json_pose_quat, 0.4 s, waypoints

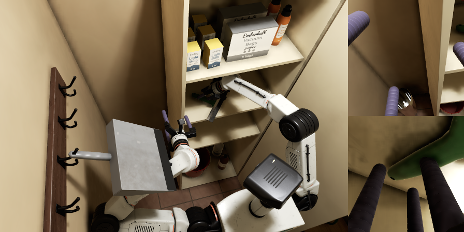R 720 11 1232, 39 42 -82, -56 -61 -57, 49. L 499 243 1394, 96 0 -29, 0 -100 0, 116. Camera -83 365 2333, 54 -12 -83, -24 -97 -1
{"right": {"position": [0.720, 0.011, 1.232], "rotation": [0.276, -0.890, 0.346, -0.110], "gripper": 0.049}, "left": {"position": [0.499, 0.243, 1.394], "rotation": [0.001, 0.804, 0.001, 0.594], "gripper": 0.116}}

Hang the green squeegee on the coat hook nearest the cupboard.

{"right": {"position": [0.730, -0.139, 1.262], "rotation": [0.291, -0.781, 0.515, -0.201]}, "left": {"position": [0.498, 0.242, 1.394], "rotation": [0.000, 0.804, 0.000, 0.595]}}
